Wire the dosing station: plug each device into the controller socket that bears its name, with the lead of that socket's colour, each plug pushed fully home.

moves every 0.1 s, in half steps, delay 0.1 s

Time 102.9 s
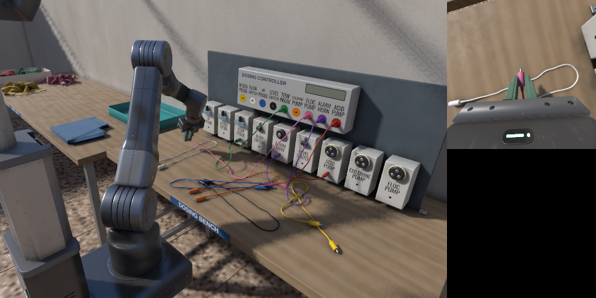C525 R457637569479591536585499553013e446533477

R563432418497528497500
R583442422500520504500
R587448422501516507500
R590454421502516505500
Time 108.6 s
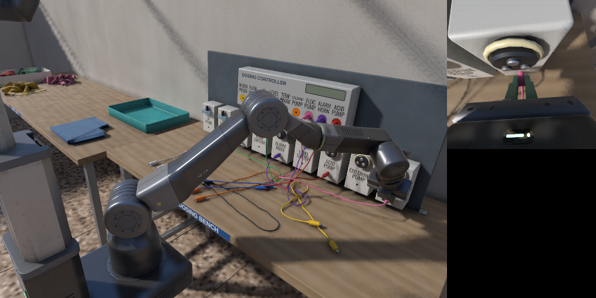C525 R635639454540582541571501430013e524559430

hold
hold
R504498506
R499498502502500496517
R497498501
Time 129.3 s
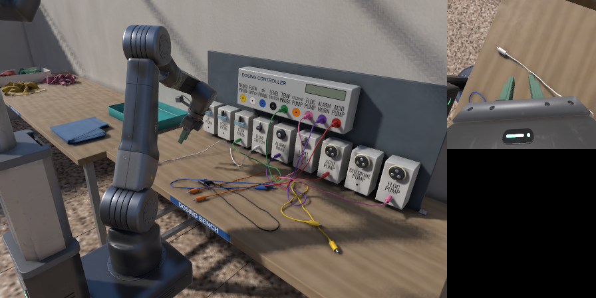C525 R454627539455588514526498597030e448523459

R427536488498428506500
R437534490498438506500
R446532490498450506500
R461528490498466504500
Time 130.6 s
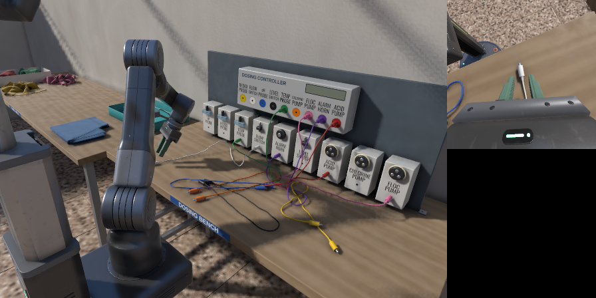C525 R431643535454586476453500588030e440534479

R478544484500488500500
R480536485500494500500
R487524490
R494512493
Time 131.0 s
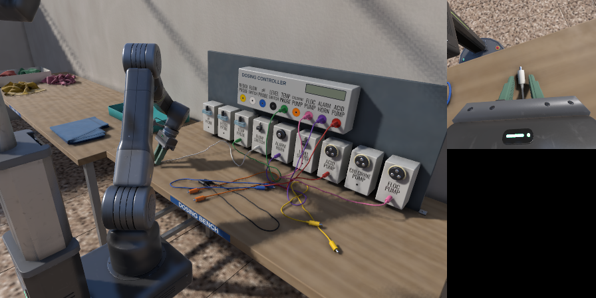C525 R427650533456586473448500585030e438536482

hold
hold
R499500497500500500470
hold
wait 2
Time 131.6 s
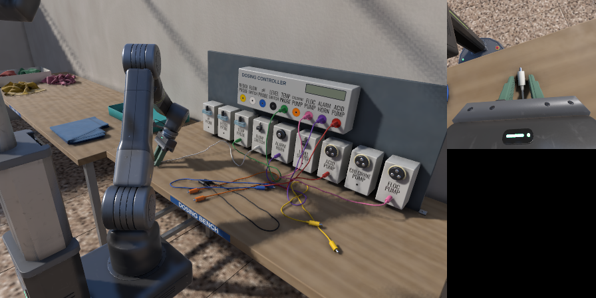C525 R426651533456586473448500585014e437536482

hold
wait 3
R501486498
R504470500501504498500
R518452503500518496500
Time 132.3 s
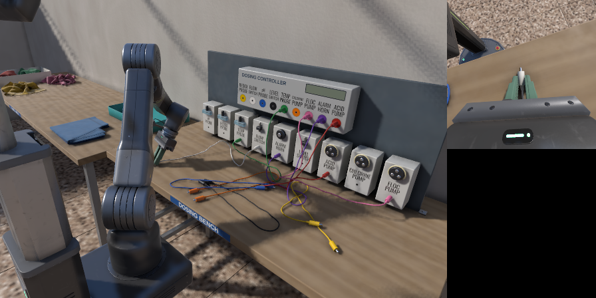C525 R426649533456586473448500585013e437536482

R534442508499536493500
R552438511499554491500
R564440514499566491500
R572444515499572491500
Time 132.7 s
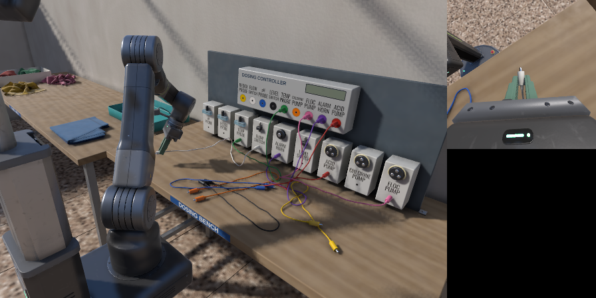C525 R435637535455588487477503597013e441530473

R576448515499574491500
R579448514499572493500
R581448515501572494500
R581448515502574494500
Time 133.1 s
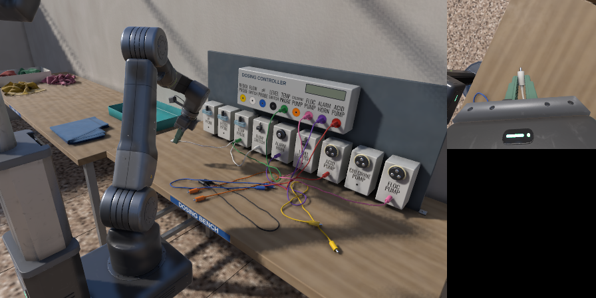C525 R452626539459590511532503595013e446523461

R581448513502574494500
R582450511502574496500
R582452511502574496500
R582450511503574497500
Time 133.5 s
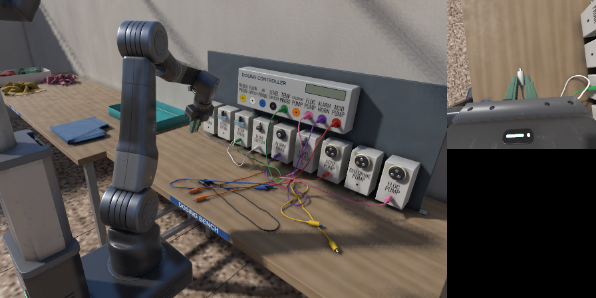C525 R472614542476591533582500557013e447519449

R585450510503574497500
R585450510505574498500
R585452510505574498500
R584452512507574499500
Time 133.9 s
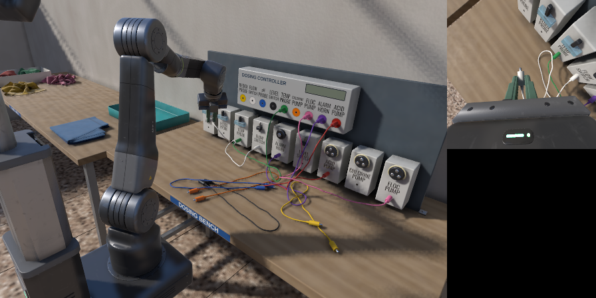C525 R489604545496590543599498512013e447518445

R584454512510574498500
R584454512510574498500
R582458511510572498500
R575464517510564498500
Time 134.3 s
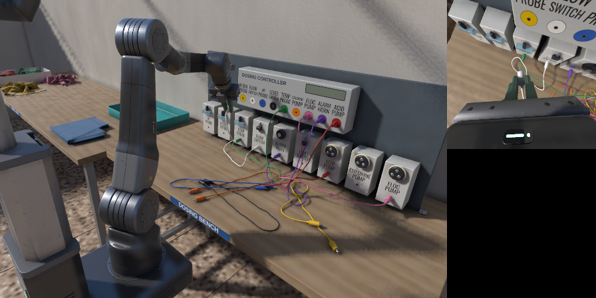C525 R507594547521588543591498458013e448518445

R566472519508552497500
R550482519503534497500
R534492517503516499500
R516496509
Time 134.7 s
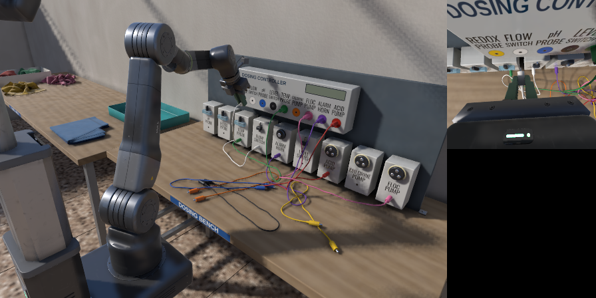C525 R520589552536585537572499431013e451521452

R502498501500502500500
hold
hold
hold
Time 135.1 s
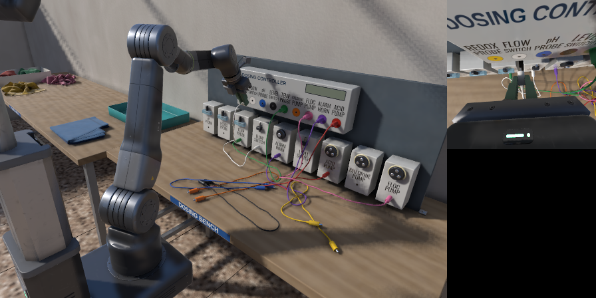C525 R521589553537585537571500430013e452521454

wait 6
R505498504
R512496512
R515498515
R516498513
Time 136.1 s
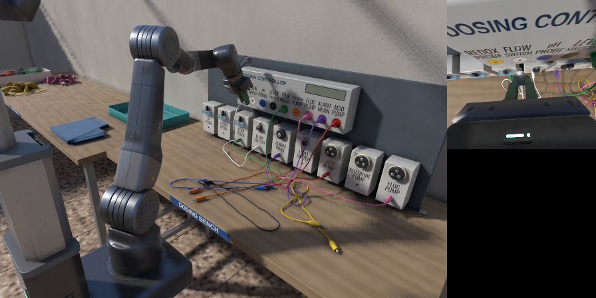C525 R523589555537585537571500430013e453522456

R514498513
R511498509
R511496509
R514498513
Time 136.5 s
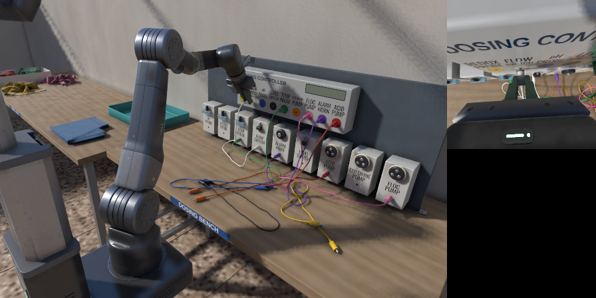C525 R526589558537586537571500430013e455524459

R517500516
R517502516
R515502515
hold
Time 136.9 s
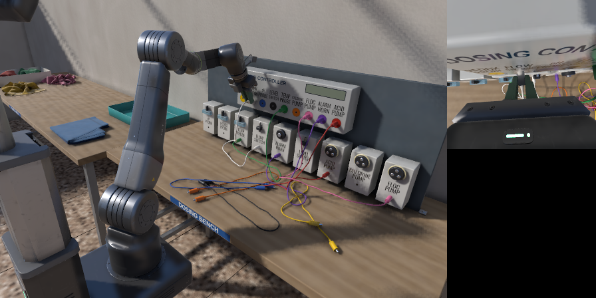C525 R527589559536586536571500430013e457526462

hold
R505502504
R500502500503500497517
R499502497
hold
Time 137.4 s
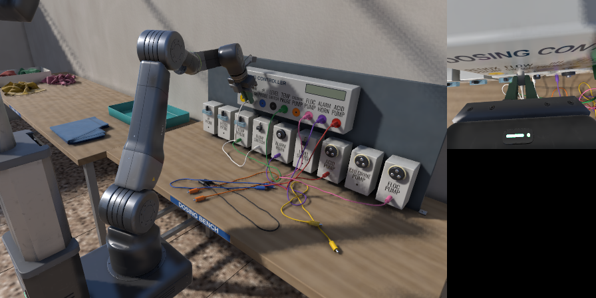C525 R527589559537586537571500430013e456525461

hold
hold
hold
hold
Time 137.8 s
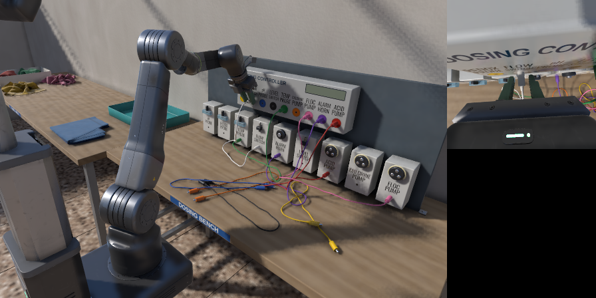C525 R528590559537585537571500430030e456525461

hold
hold
R494486493
R489470485
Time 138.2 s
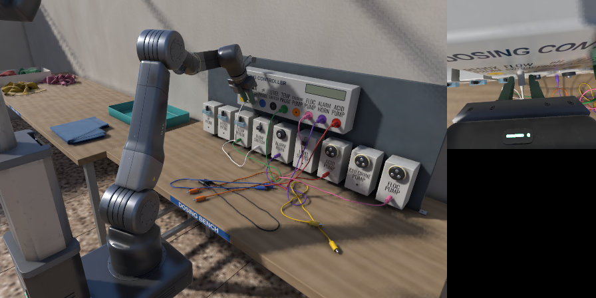C525 R527589559537585537571500430030e456525461

R484452467503504499500
R481446446504512500500
R488458417504524500500
R496484392504532500500
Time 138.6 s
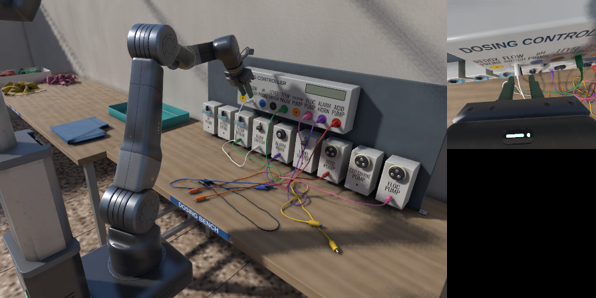C525 R524580550540584536566501425030e452521453

R504524384502534501500
R508558390499534502500
R514578401497534501500
R518586406498532499500
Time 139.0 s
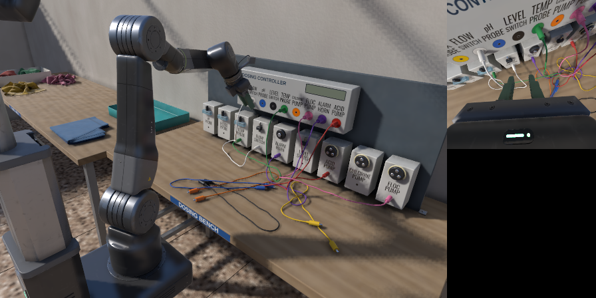C525 R525587527547584526545502411030e447516439

R521590409498532499500
R520592411497532501500
R521594415499530502500
R520594417499530502500
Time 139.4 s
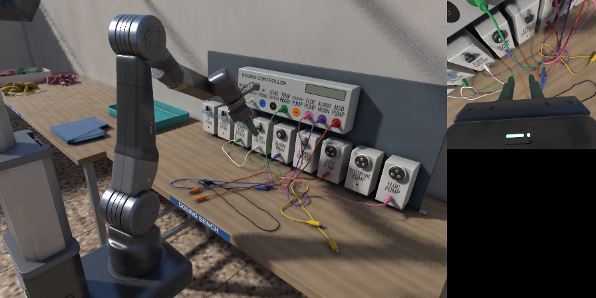C525 R530610505552585512520501402030e449516436

R520596422499530502500
R521598431499530502500
R520594452499526502500
R520582474497520501500
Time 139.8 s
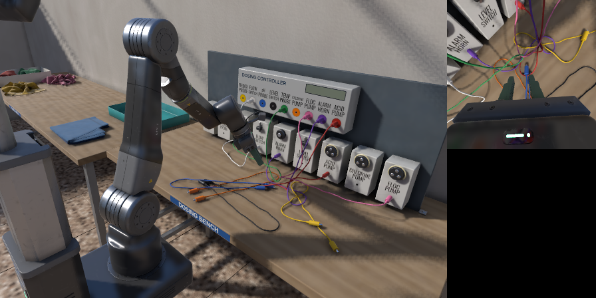C525 R534629491552585501501501400030e454518441

R518560488497514501500
R513538495
R505516498500502500500
hold
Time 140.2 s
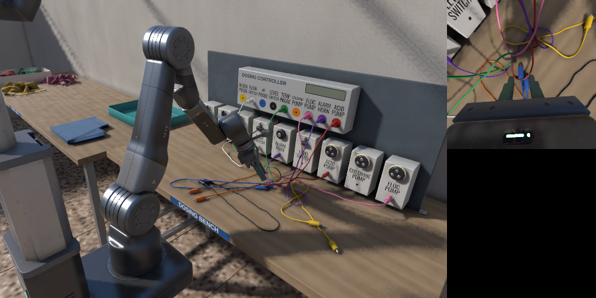C525 R538641489551586496492500400030e463522450

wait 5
R500498500
hold
R500500500
hold
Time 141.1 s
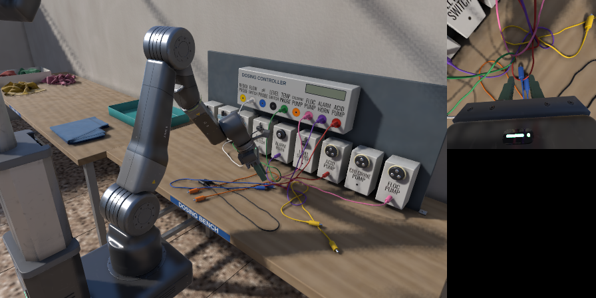C525 R538640490551586496492500400030e463522450

hold
R505502498501500503491
R514506497500500504500
R523512497501498507500
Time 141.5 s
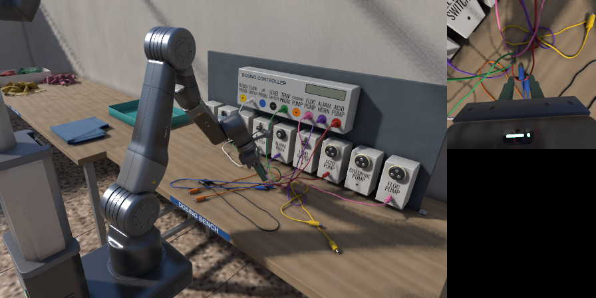C525 R539641489550586496492500400030e464523451

R525518498501498509500
R528520497501498509500
R526522496501498509500
R523524497501498507500
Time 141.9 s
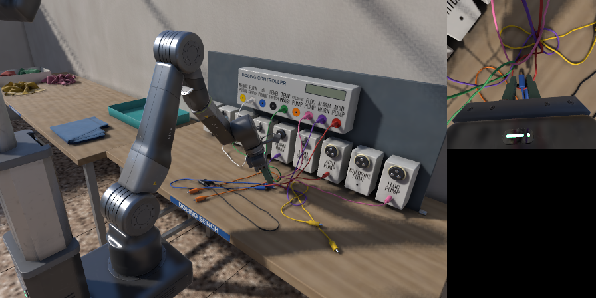C525 R545646489544590497494500400021e470526454

R520526498
R514522497
R507516499500500500497
R502508501
